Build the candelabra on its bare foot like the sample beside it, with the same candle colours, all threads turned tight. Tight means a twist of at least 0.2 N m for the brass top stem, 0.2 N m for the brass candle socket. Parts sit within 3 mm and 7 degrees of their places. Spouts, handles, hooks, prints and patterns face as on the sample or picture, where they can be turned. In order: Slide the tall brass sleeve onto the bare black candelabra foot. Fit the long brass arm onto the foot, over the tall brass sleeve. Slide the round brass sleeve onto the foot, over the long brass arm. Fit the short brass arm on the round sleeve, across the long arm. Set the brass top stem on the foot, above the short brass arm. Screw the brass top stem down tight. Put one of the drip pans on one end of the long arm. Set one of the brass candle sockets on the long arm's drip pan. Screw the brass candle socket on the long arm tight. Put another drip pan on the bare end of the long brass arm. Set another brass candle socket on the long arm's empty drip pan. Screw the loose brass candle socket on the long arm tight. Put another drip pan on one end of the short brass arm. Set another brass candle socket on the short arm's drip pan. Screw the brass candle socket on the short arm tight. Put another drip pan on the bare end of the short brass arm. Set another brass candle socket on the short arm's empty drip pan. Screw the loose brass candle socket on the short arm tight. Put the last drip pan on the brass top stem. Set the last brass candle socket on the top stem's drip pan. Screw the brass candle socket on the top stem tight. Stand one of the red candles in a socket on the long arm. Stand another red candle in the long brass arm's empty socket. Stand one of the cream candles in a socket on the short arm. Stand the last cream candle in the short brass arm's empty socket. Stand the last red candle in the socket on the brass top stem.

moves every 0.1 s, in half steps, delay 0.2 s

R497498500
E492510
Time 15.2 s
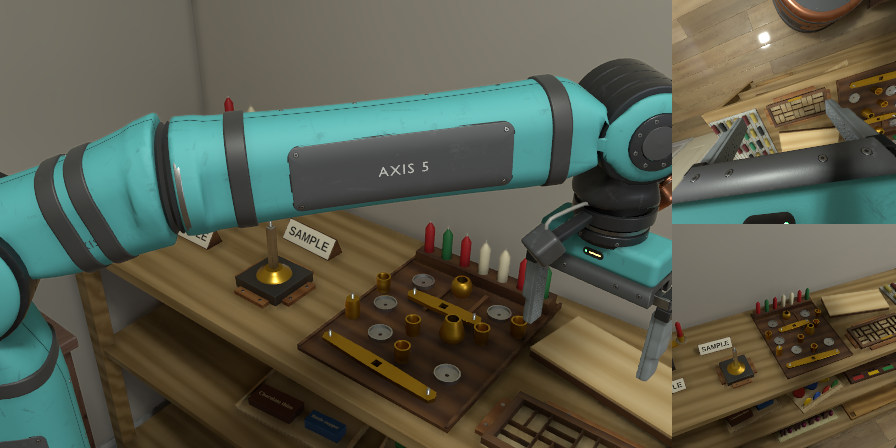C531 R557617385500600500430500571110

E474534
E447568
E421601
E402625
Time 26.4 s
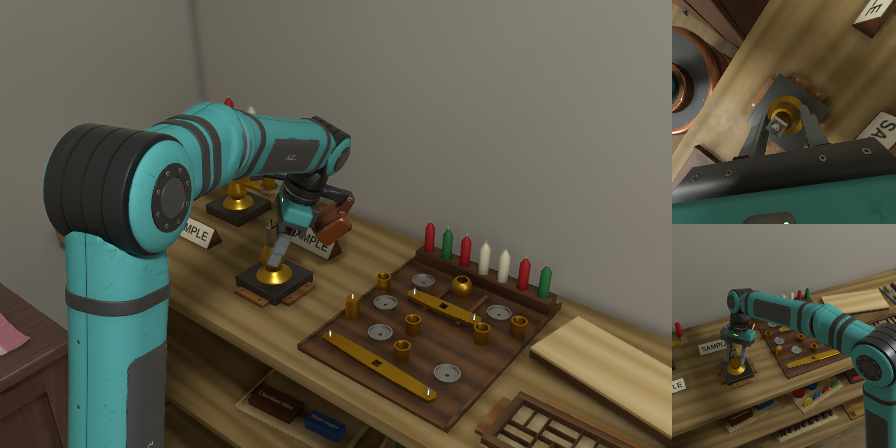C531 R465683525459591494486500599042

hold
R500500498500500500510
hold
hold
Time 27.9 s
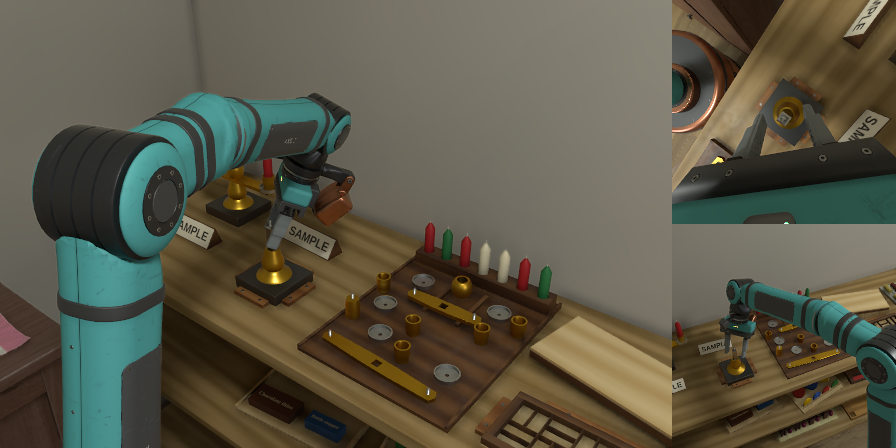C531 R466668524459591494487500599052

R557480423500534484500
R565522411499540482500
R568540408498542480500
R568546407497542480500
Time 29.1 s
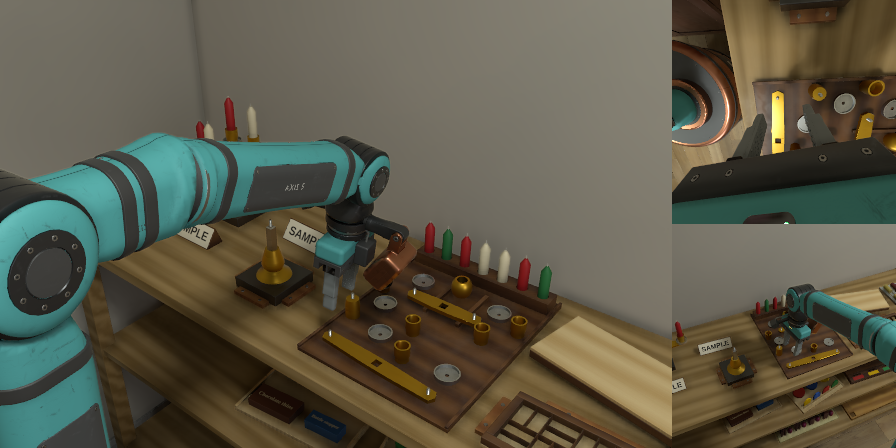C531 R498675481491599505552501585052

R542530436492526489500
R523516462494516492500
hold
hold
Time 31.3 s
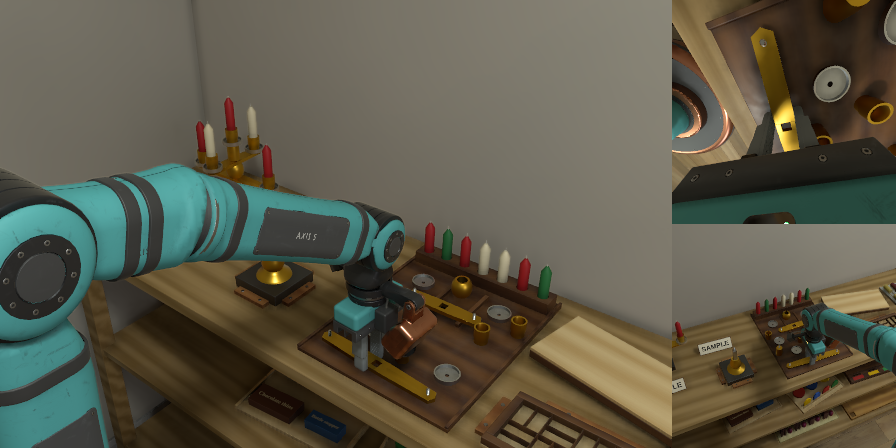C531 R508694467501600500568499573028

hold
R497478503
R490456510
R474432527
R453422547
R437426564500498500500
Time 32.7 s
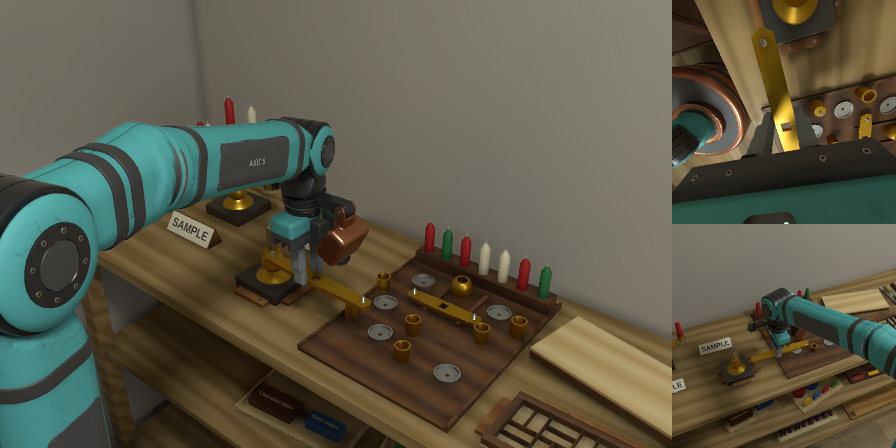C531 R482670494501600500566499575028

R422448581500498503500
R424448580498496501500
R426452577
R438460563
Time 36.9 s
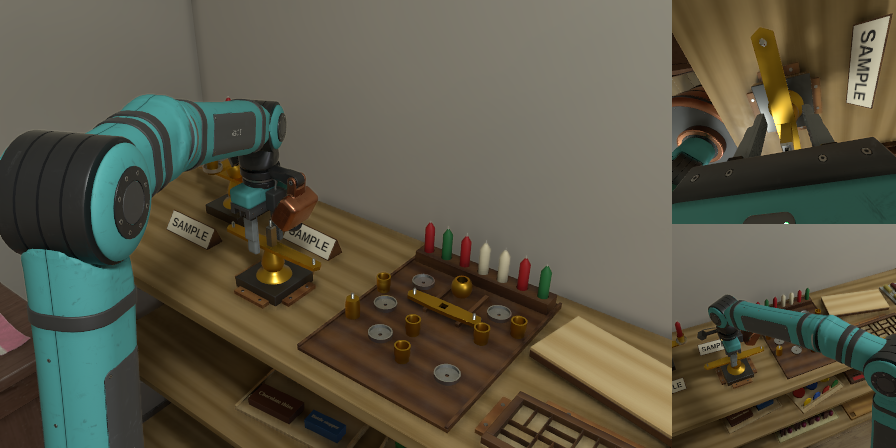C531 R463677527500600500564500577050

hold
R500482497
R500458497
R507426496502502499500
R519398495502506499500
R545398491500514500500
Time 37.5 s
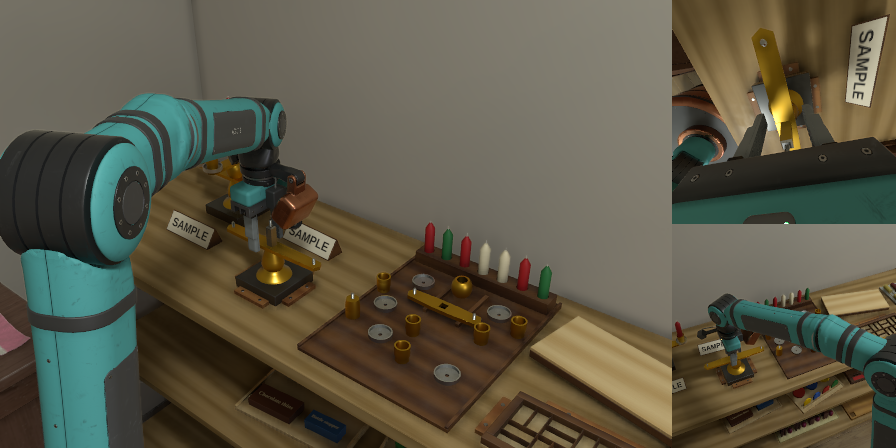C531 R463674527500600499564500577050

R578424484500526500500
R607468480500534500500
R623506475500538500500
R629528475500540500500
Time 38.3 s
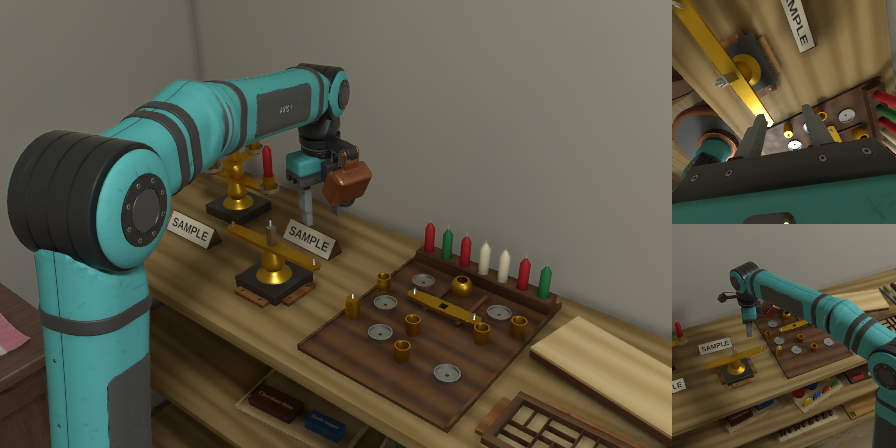C531 R492661522500600500585500553050

R629540475501540498500
R628540475501540498500
R630540475498540499500
R628540475498540499500
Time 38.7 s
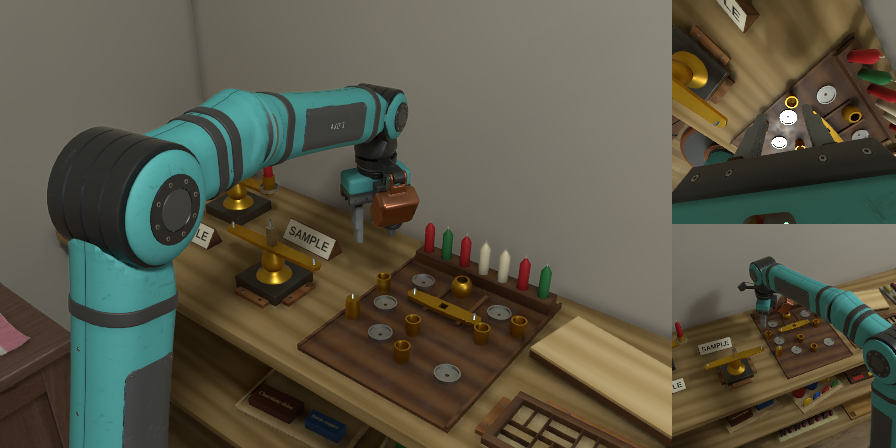C531 R518670518500600500596500528050

R629540476500538500500
R614534479500534498500
R591528482500528498500
R560516489500520498500
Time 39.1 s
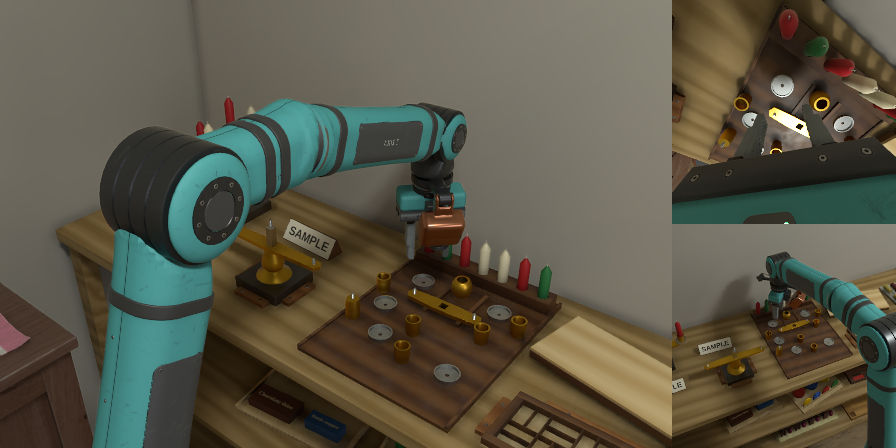C531 R541677514499600500600501504050

R530506493
hold
hold
hold
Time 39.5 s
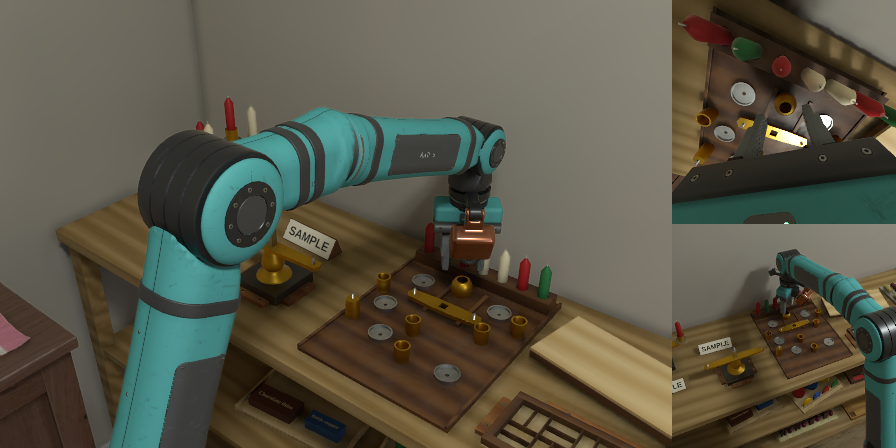C531 R551681512500600500600500493050

hold
hold
R498498500
hold
R498498500
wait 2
R500512496
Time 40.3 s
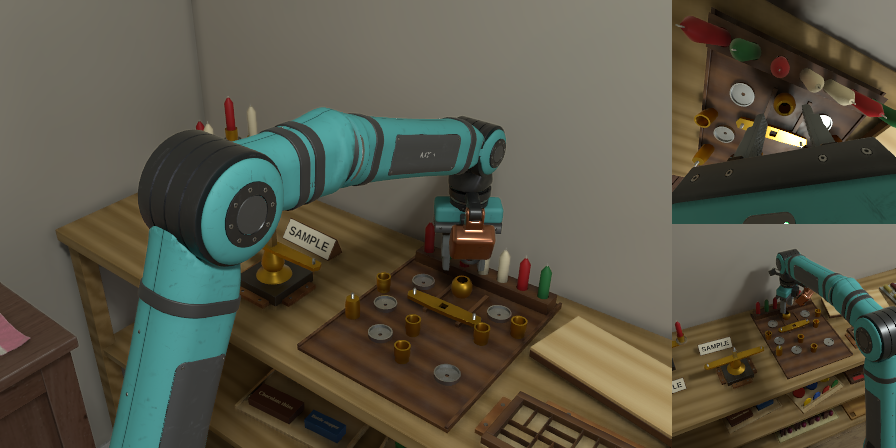C531 R551681512500600500600500493050

R500526496
R500542496
R500544498
R498540498
R498530498
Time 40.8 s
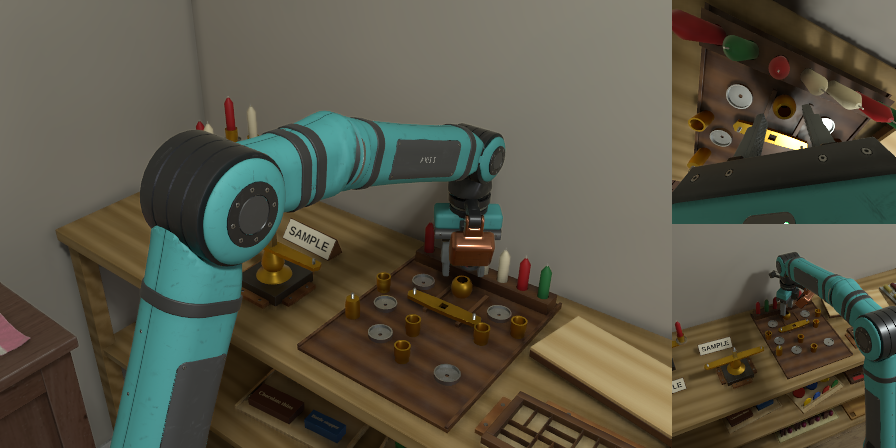C531 R551685512500600500600500493050

R498516498
R500504498
hold
hold
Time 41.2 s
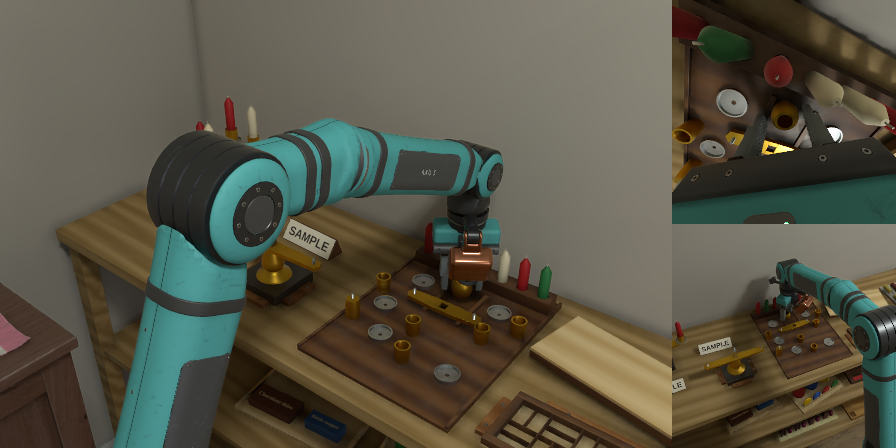C531 R551691512500600500600500493050

hold
R500496498500500500460
R500498498500500500460
R500498498500500500460
hold
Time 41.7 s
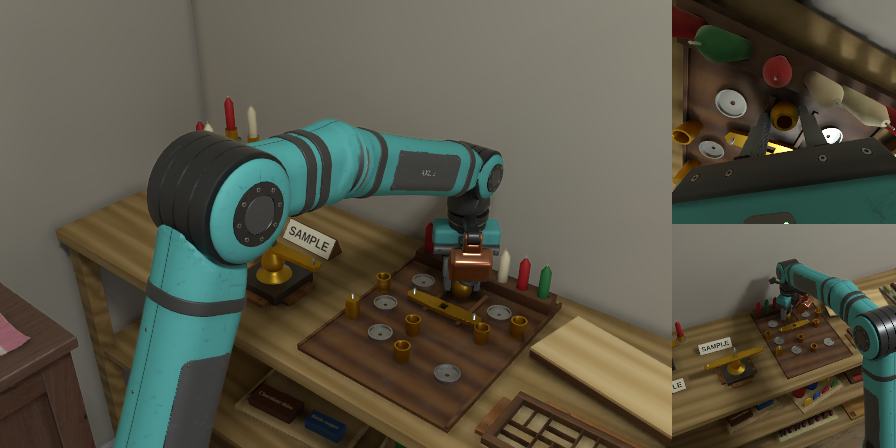C531 R551691512500600500600500493037

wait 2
R494472500
R484448501
R448430508500496500500
R412430510500494500500
R385438515500492500500
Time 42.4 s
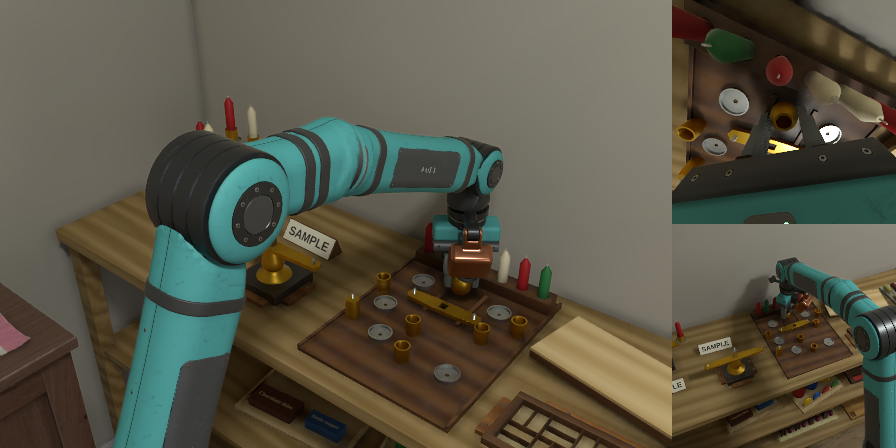C531 R551688512500600500600500493037

R375442517500494500500
R371448519500494500500
R371450518500492500500
R370450517500492500500
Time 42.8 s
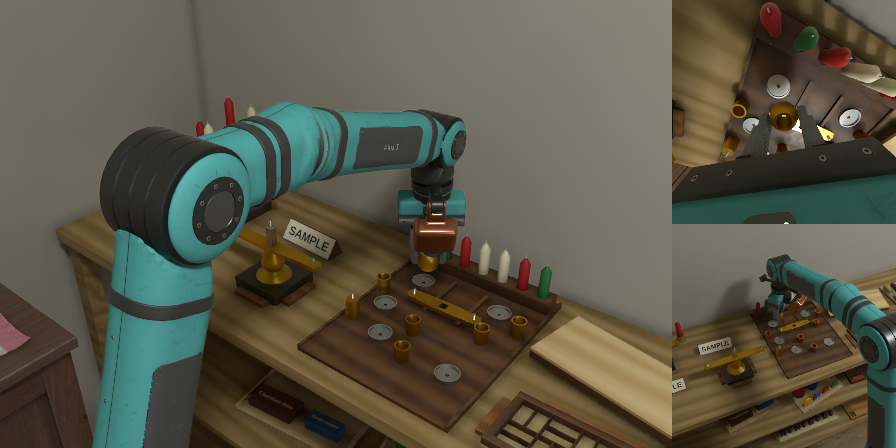C531 R533677515501600500600499497037

R372448517502492502500
R372448518502492502500
R370448516500492502500
R370450517500492500500
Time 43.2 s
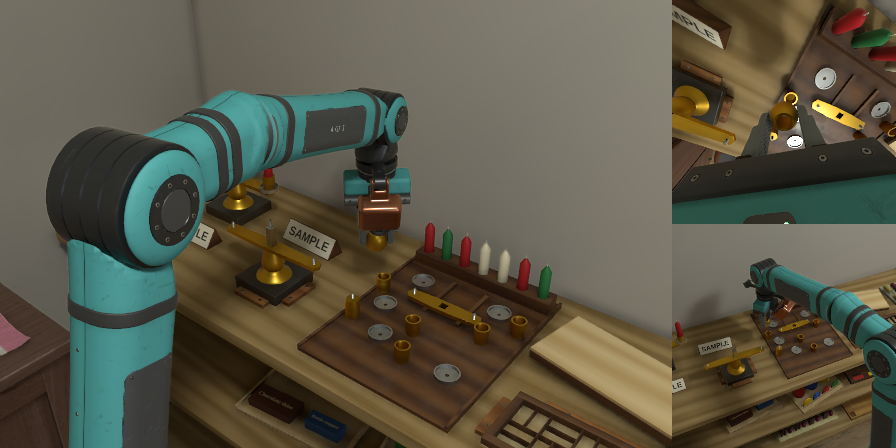C531 R510668518501600500600499501037

R371450517500492500500
R373450518500492502500
R377450517500492502500
R395458514
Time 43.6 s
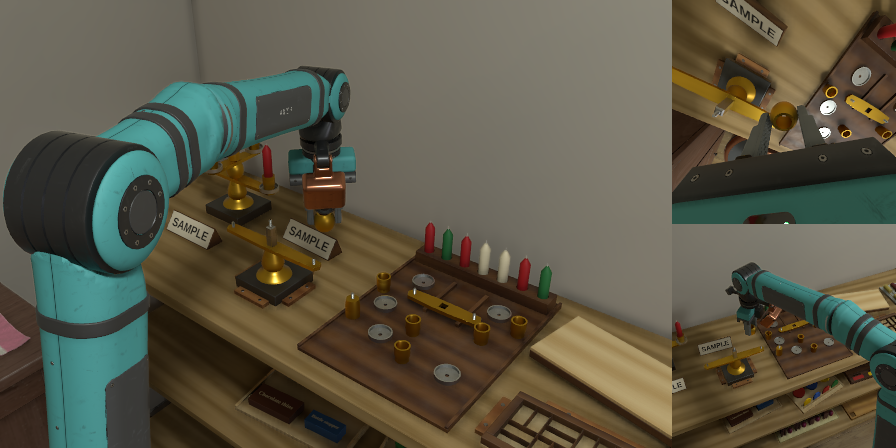C531 R485659522501600500600499507037

R421466509502496500500
R455482506
R482494500
R496500500
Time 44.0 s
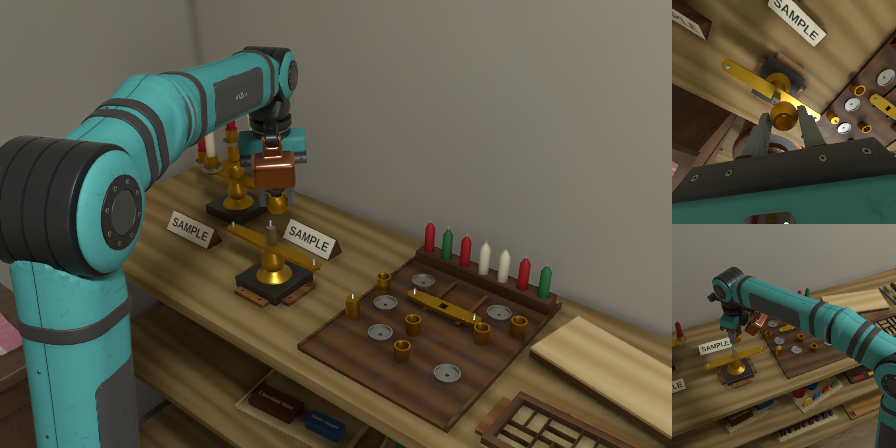C531 R467652525501600500599499510037

R500500498
hold
hold
hold
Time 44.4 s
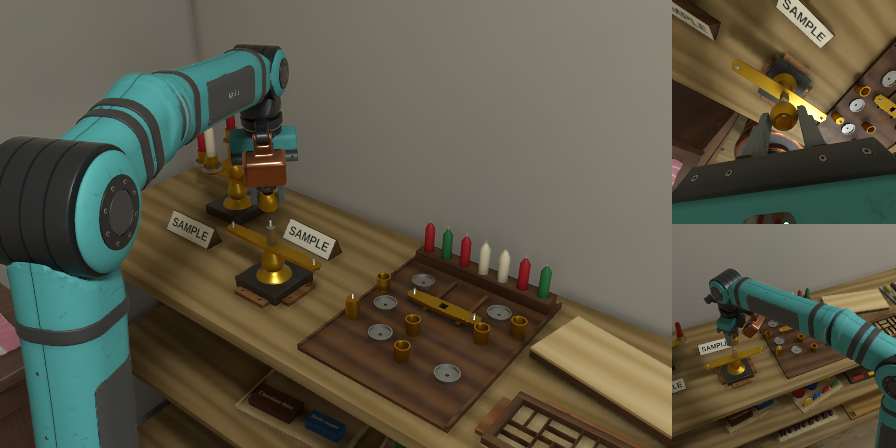C531 R466653525501600500599499510037

hold
R500496496
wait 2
R500518496
R500540496
R500548498
R500542498
R500530498
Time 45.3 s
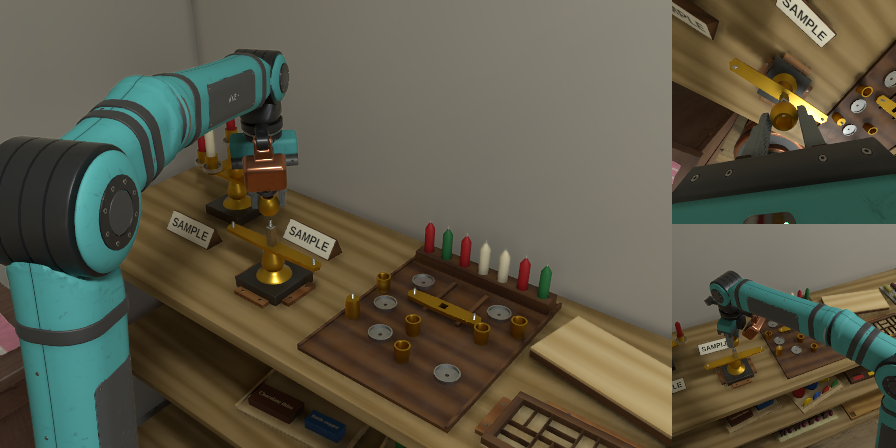C531 R466656525501600500599499510037

R500528496
R500534496
R500542498
R500542498
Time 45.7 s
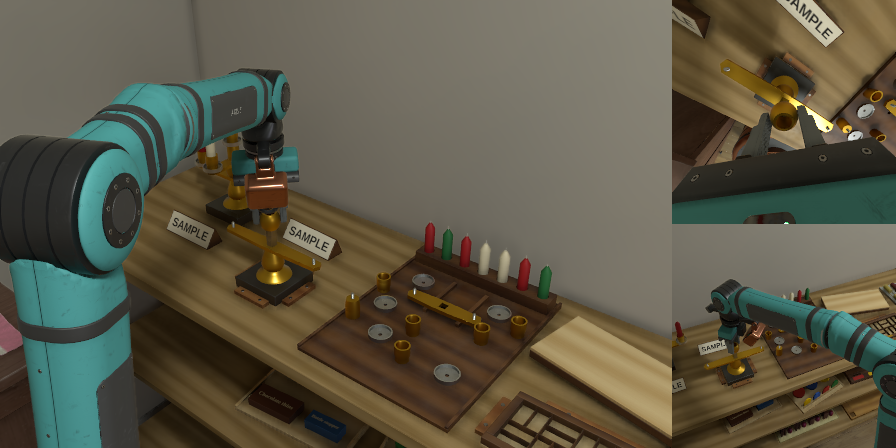C531 R466663525501600500599499510037

R500532498
R500516498
R500504496
hold
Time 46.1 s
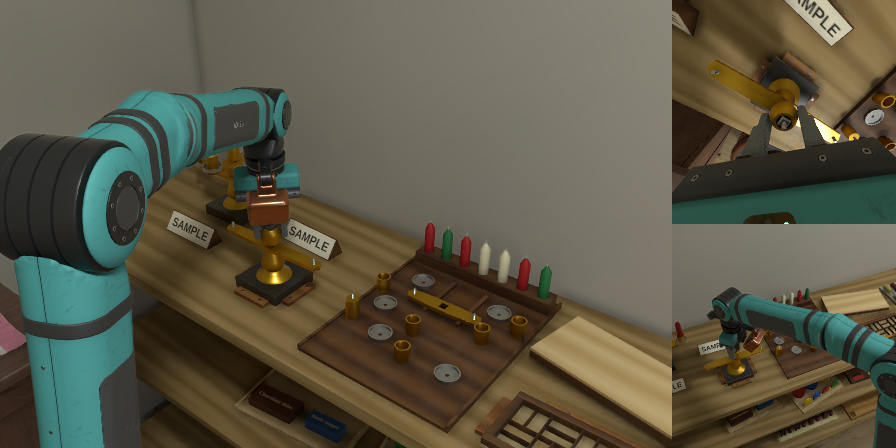C531 R466671525501600500599499510037

hold
R500496498
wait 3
R500498498500500500510
R500498498500500500509
hold
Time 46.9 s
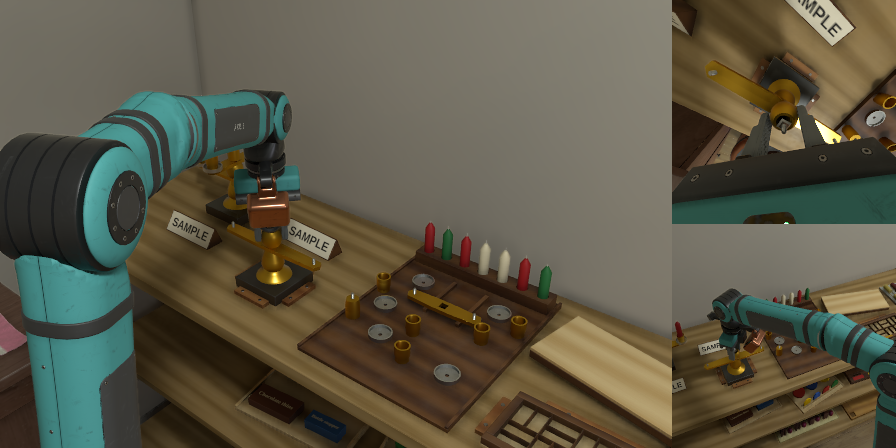C531 R466671525501600500599499510037

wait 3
R498488496
R498466496
R507438495500496500500
R525412489500492500500
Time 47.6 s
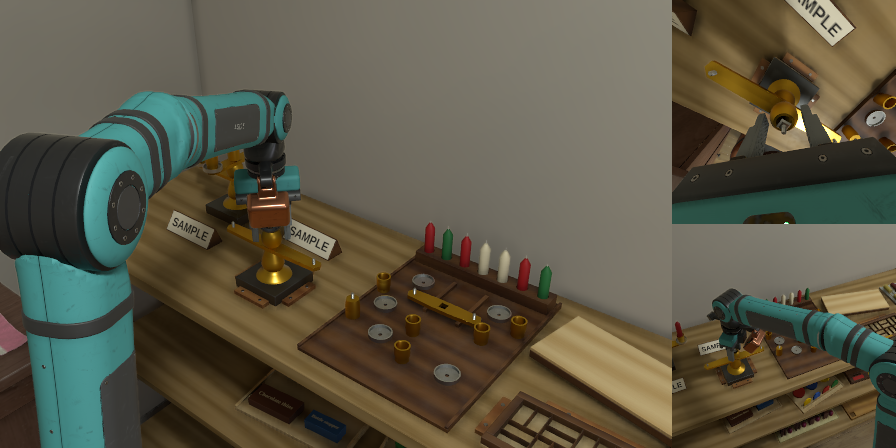C531 R466671525501600500599499510046

R554414480500484500500
R587450466500474500500
R611496460500468500500
R622530456500464500500
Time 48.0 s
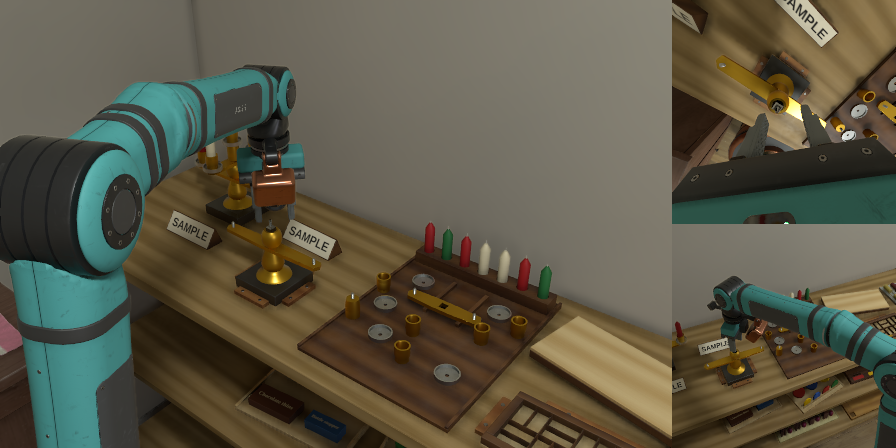C531 R470659523501600500599499515046

R623542454500464500500
R623548454501464498500
R622550454501464498500
R623550453501464498500
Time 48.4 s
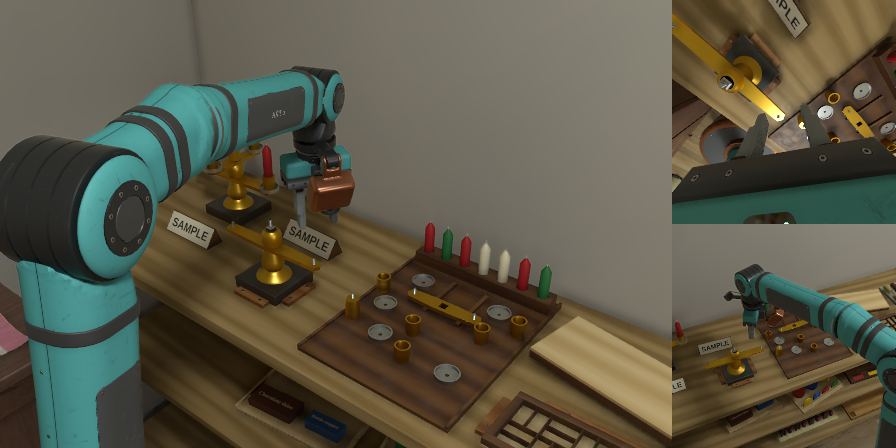C531 R490661516500600500594500535046

R624548455501464498500
R624548454499464497500
R622548456499464497500
R620550455500464497500
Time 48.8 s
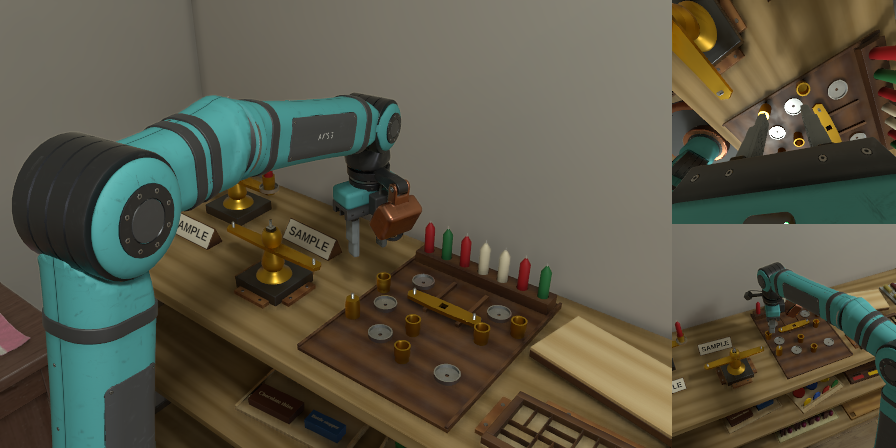C531 R515671508500600501582499557046

R613546458501466498500
R592538465501472499500
R565526476500480497500
R535512485
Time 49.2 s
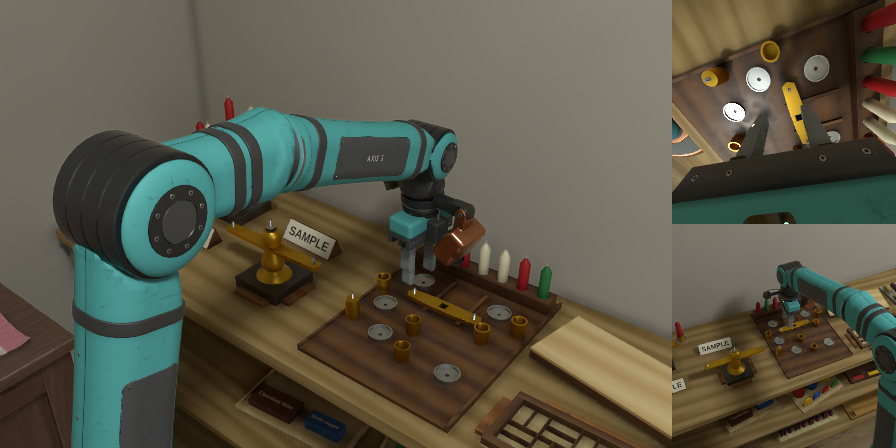C531 R533678501500600501570499572046

R513504494499496498500
hold
R499498498
hold
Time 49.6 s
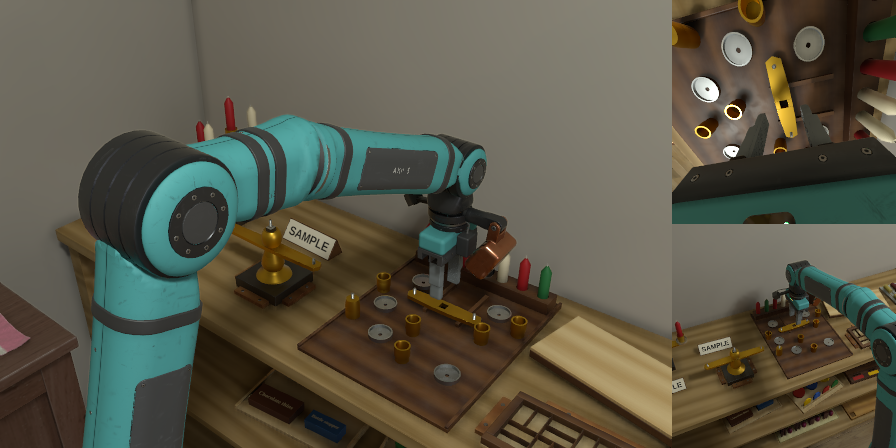C531 R542682498501600501563499578046

hold
hold
R497498500
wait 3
R499512498498500501495
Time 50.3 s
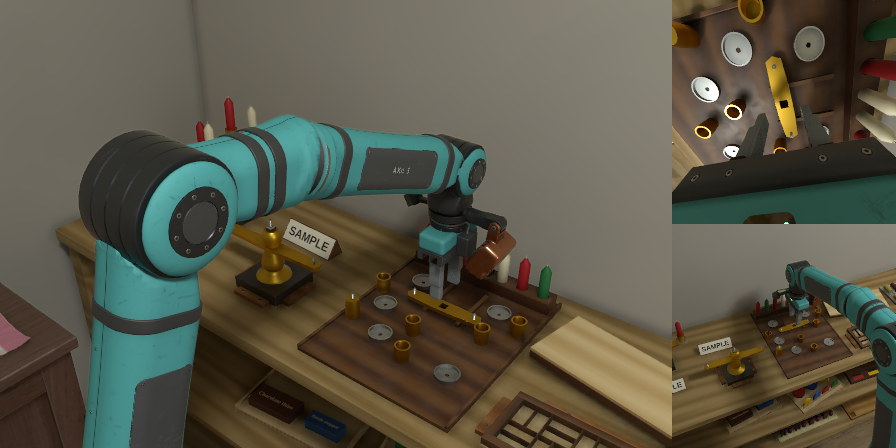C531 R541682498501600501563499578046

R499526498
R500542500
R500544500
R499538498
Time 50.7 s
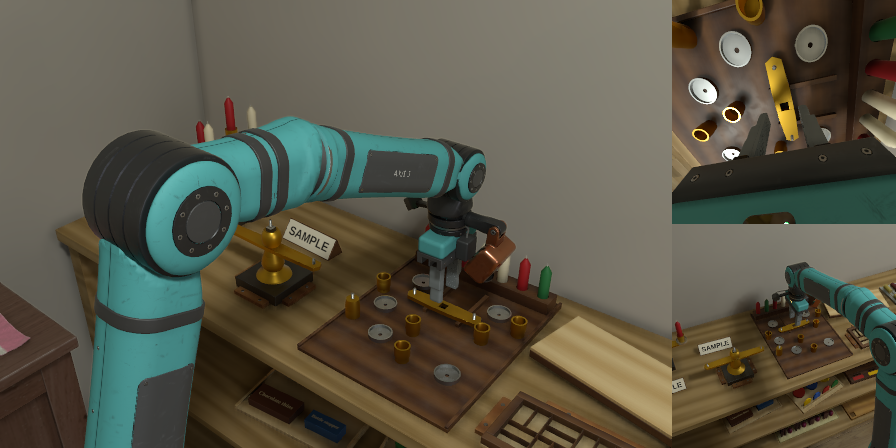C531 R541685498500600500563500578041

R499530498
R499516498
R499506498
hold
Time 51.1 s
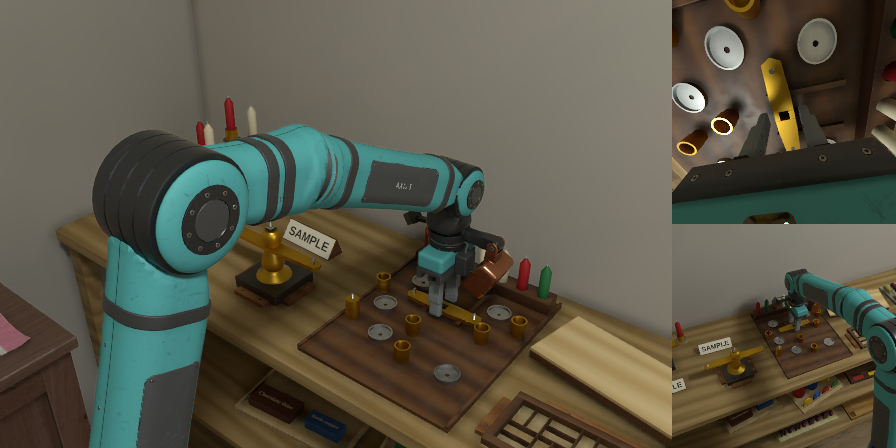C531 R541692498500600500563500578041

hold
R499498498501500502460
hold
hold
hold
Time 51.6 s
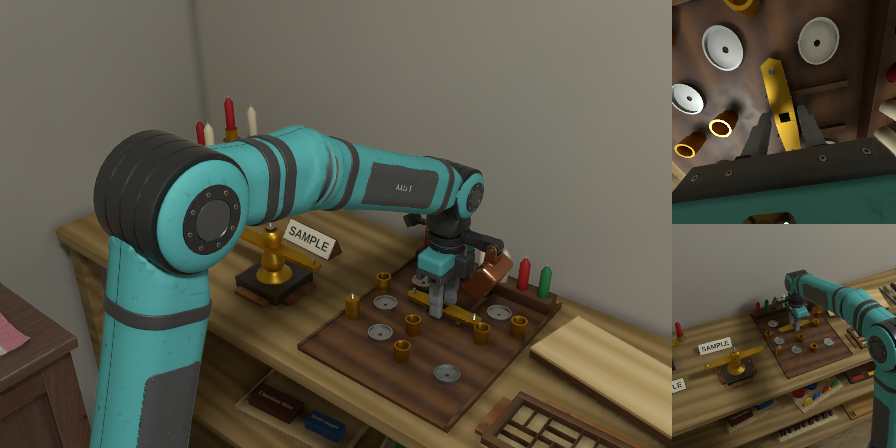C531 R541693498500600500563500578028

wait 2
R499472498
R496448501500496500500
R478426505500486500500
R456424512500472500500
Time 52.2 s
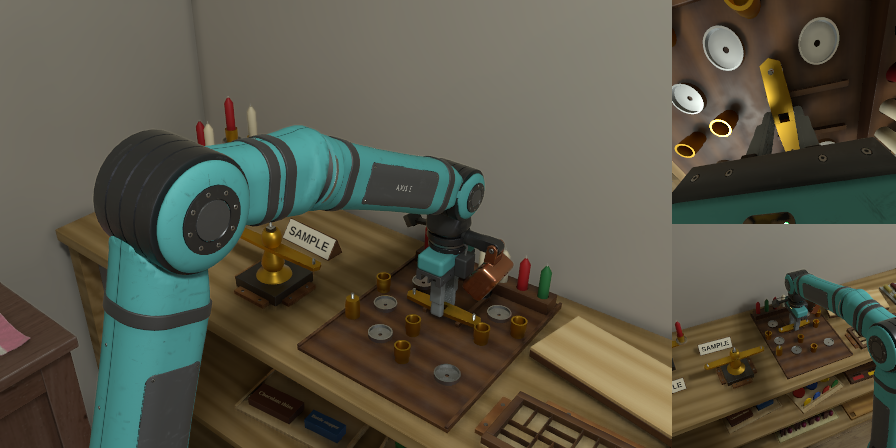C531 R541692498500600500563500578028

R438436517500462500500
R429450520500456500500
R426464521500454500500
R425468520500452500500
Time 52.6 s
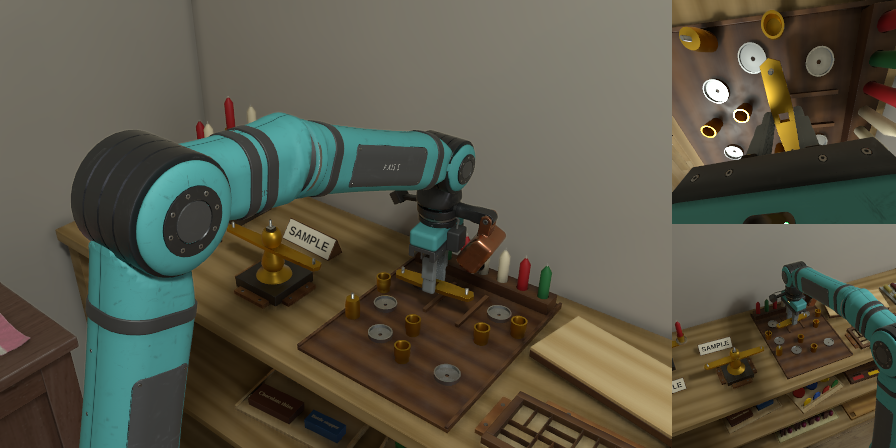C531 R535680500500600500552500586028

R426468520500452500500
R427468521500452500500
R427466521500452502500
R426466519500452502500
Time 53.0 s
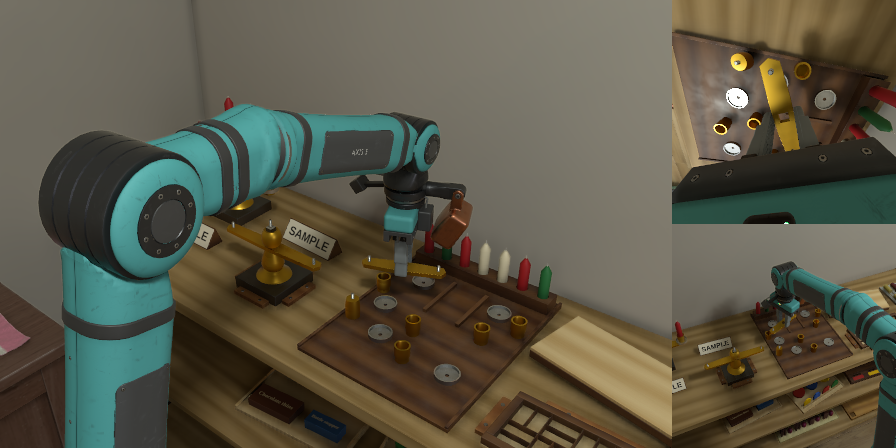C531 R522674504500600500525500597028

R426466520500454500500
R427468520502454500500
R427468521502454500500
R427468520502452502500
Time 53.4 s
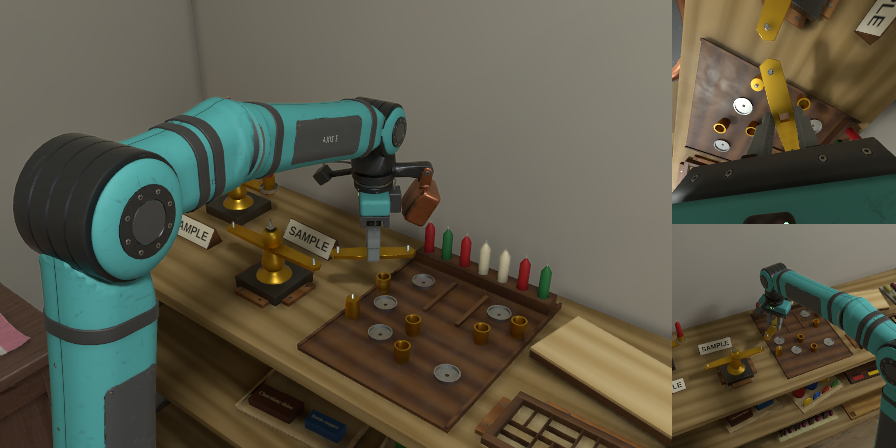C531 R509669508500600499495501600028

R427468521500452500500
R426468519500452500500
R425468520500454500500
R426468520501454503500
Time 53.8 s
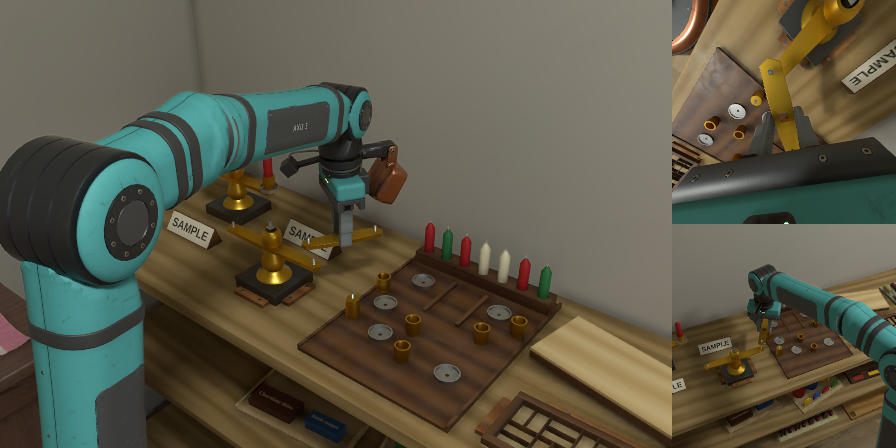C531 R496664512500600500467500594028

R426466520501454503500
R429466519502454501500
R433470518500458500500
R444476513500464500500
